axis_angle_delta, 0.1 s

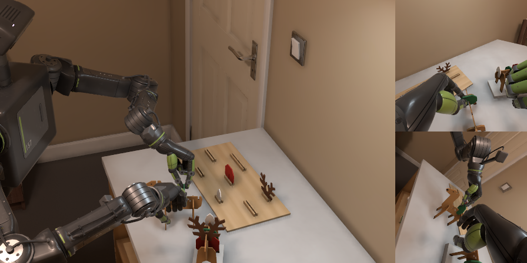R 505 -112 937, 24 24 -94, 0 97 25, 22, tips 15 28 124, 21 65 125, 4 65 125, -12 66 122, -28 68 109. L 515 27 931, 18 -39 -90, -94 -35 -4, 0, tips 15 -41 124, 16 -54 126, 7 -44 67, -10 -41 59, -21 -40 54. Base. Camera 793 -1266 1947, -15 83 -53, 98 19 1

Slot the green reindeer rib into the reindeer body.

right position: 0.0 0.0 0.0; gripper: 2.2; thumb: 0.0 0.1 0.0; index: 0.0 0.1 0.0; middle: 0.0 0.0 0.0; ring: 0.0 0.0 0.0; little: 0.0 0.0 0.0
left position: 0.0 -0.1 -0.3; gripper: 0.0; thumb: 0.1 -0.6 -0.2; index: 0.1 0.6 -0.2; middle: 0.0 0.0 0.0; ring: 0.0 0.0 0.0; little: 0.0 0.0 0.0
